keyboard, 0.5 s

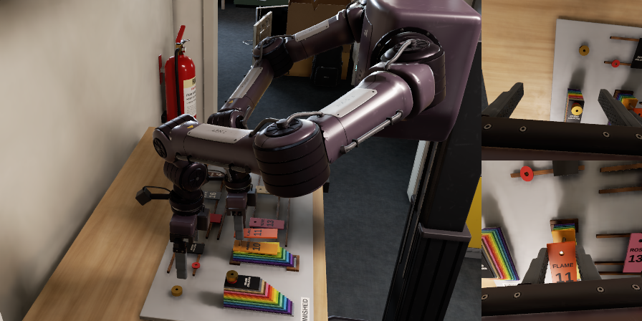R 22 785 996, 8 99 -11, 12 10 99, 39. L -93 698 801, 0 100 0, 12 0 99, 110. Base. Camera 1632, 1 50 86, 100 -3 0

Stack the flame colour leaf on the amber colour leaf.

R> a2 f14 x6
